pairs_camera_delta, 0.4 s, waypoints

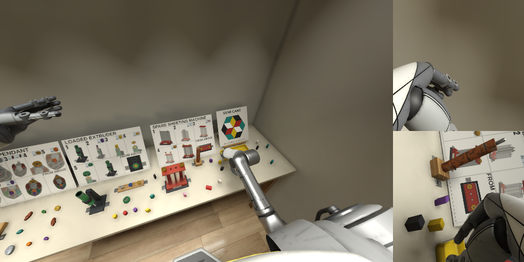R 211 184 868, 24 38 89, -85 -36 38, 9, tips 16 32 134, 16 68 135, 7 47 80, -11 43 71. L -440 -76 401, 72 -46 52, 69 39 -61, 104, tips 9 10 133, 25 -112 135, 7 -113 135, -11 -113 131. Base. Camera 799, 0 -74 -67

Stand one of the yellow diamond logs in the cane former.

R: position x=-41 y=-1 z=+13 rotation rx=-8.1 ry=+6.7 rz=+13.6 thumb thumb_x=+0 thumb_y=+0 thumb_z=+0 index index_x=+0 index_y=+0 index_z=+0 middle middle_x=+0 middle_y=+0 middle_z=+0 ring ring_x=+0 ring_y=+0 ring_z=+0 | L: position x=-1 y=+0 z=+0 rotation rx=+0.0 ry=+0.0 rz=+0.0 | base forward=+0 left=+0 turn_left=+0.0
